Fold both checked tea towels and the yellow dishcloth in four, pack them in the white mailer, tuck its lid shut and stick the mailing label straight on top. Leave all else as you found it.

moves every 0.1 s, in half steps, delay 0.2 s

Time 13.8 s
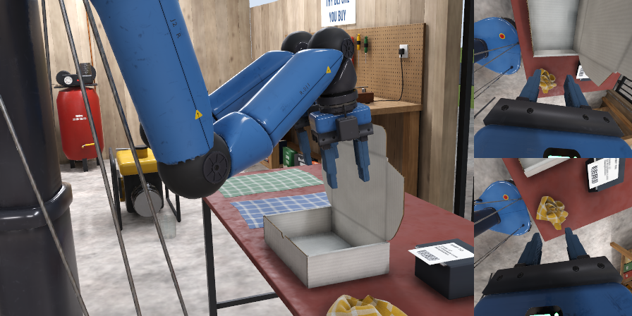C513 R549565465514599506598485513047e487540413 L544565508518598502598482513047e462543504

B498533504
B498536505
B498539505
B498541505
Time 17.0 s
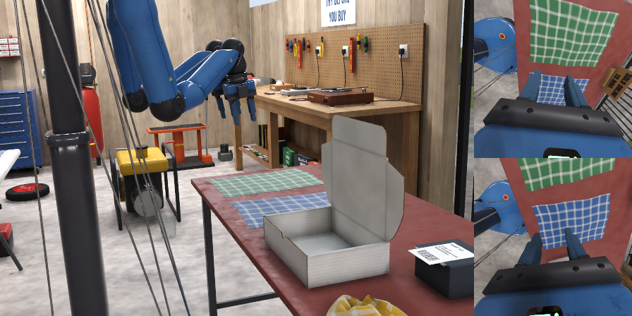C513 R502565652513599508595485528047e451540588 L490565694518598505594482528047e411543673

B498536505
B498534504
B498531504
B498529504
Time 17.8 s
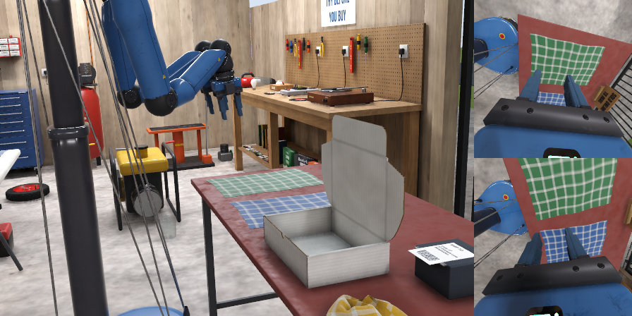C513 R491565684513599508594485531047e441540620 L478565725517598505593482531047e398543705

B500513501
B500509501
B499506501
hold
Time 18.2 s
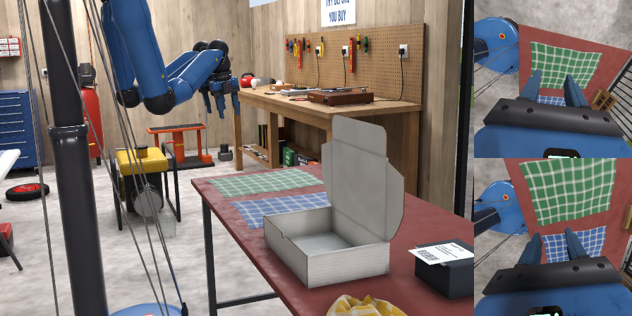C513 R489565689513599508594485531047e439540625 L475565731517598505593482531047e396543710

hold
hold
hold
hold
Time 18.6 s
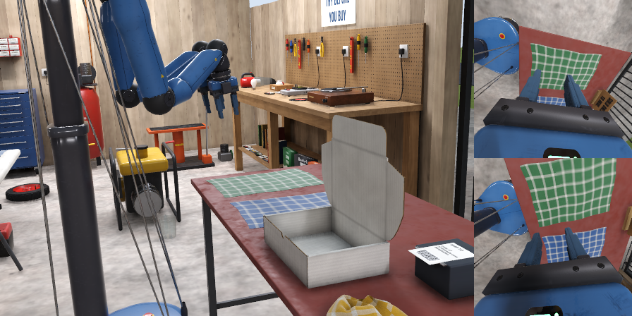C513 R489565690513599508594485531047e438540627 L475565731517598505593482531047e396543711

hold
hold
hold
hold
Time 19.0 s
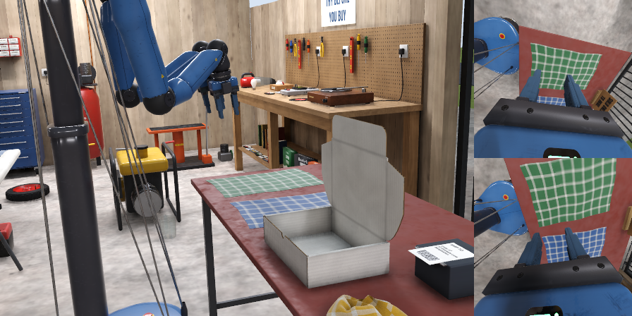C513 R489565690513599508594485532047e438540627 L475565732517598505593482531047e396543711

R542502504498500501500 L544502505500500503500
R586506512497500503500 L586506512499500506500
R602508516495502504500 L602508516498500507500
R605510516495502504500 L603510518498500507500
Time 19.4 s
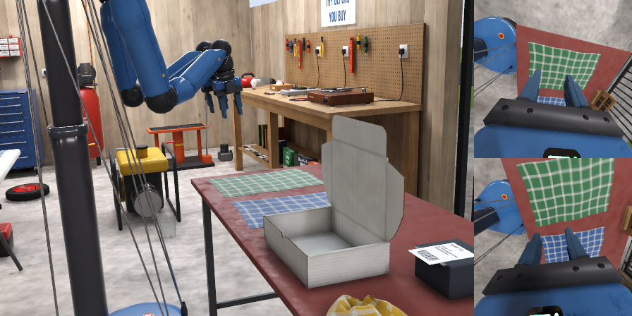C513 R497565691512599507594487532047e444538631 L483565733515599505594484531047e405542713

R601508515496500501500 L602506516498502507500
R591504512496500501500 L590504514497502505500
R552500506 L552500506498500501500
R514498501
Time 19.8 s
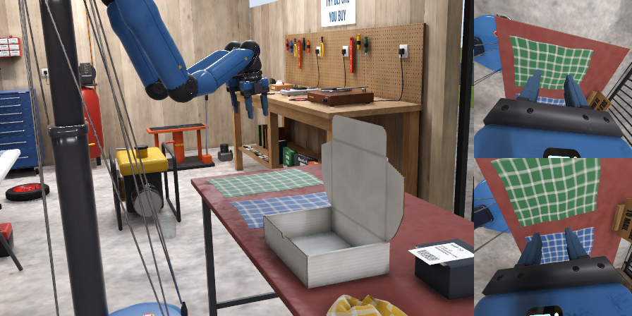C513 R520567695509600503595491531047e458530640 L506567737509600503595490531047e427536718

hold
hold
hold
hold
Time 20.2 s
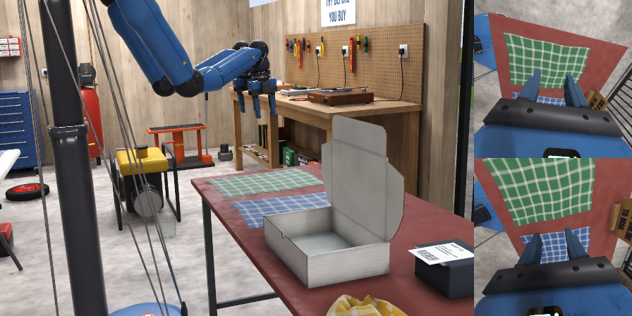C513 R522567695509600503595490531047e460529640 L508567737510599503594490531047e428535718

L504502502
R503500500
R501500502
hold
